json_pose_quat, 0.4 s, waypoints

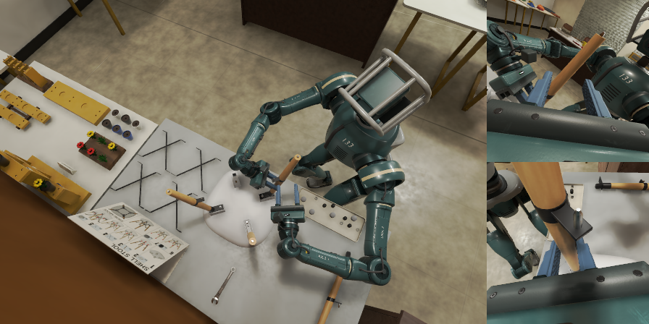R 403 112 920, -69 42 -59, 44 89 12, 26. L 396 189 1093, -25 -96 -11, -95 22 23, 50. Base. Camera 556 455 2003, -3 -40 -91, -98 20 -6
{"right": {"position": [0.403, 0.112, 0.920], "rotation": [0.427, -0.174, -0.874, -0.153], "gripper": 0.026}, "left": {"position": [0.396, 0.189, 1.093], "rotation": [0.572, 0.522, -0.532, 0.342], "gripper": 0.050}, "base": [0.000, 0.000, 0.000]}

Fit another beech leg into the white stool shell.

{"right": {"rotation": [0.427, -0.175, -0.874, -0.151], "gripper": 0.040}, "left": {"position": [0.395, 0.189, 1.092]}}
